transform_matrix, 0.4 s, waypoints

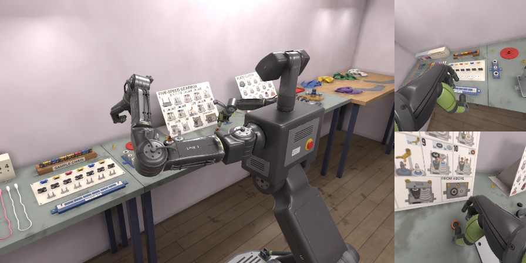R 694 -299 38, 24 25 -94, 75 -66 1, 26, tips 16 18 107, 17 75 108, 6 44 74, -10 40 66, -21 39 60. L 459 436 321, 10 -16 -98, -86 -51 0, 23, tips 17 -20 107, 16 -73 108, 6 -44 74, -10 -40 66, -22 -39 60. Base. Camera -528 873 769, 70 -57 -42, -63 -77 -1
right matrix: 0.620 0.749 0.235 0.694 0.705 -0.663 0.252 -0.299 0.345 0.010 -0.939 0.038; gripper: 0.026; thumb: 0.016 0.018 0.107; index: 0.017 0.075 0.108; middle: 0.006 0.044 0.074; ring: -0.010 0.040 0.066; little: -0.021 0.039 0.060
left matrix: 0.496 -0.863 0.097 0.459 -0.849 -0.505 -0.157 0.436 0.185 -0.004 -0.983 0.321; gripper: 0.023; thumb: 0.017 -0.020 0.107; index: 0.016 -0.073 0.108; middle: 0.006 -0.044 0.074; ring: -0.010 -0.040 0.066; little: -0.022 -0.039 0.060
base: 0.000 0.000 0.000

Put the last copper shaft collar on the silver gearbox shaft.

right matrix: 0.620 0.749 0.234 0.692 0.706 -0.662 0.252 -0.295 0.344 0.010 -0.939 -0.001; gripper: 0.027; thumb: 0.016 0.018 0.106; index: 0.016 0.075 0.108; middle: 0.006 0.043 0.074; ring: -0.010 0.040 0.067
left matrix: 0.495 -0.863 0.097 0.459 -0.849 -0.505 -0.158 0.434 0.185 -0.004 -0.983 0.320; index: 0.017 -0.074 0.108; little: -0.021 -0.039 0.059
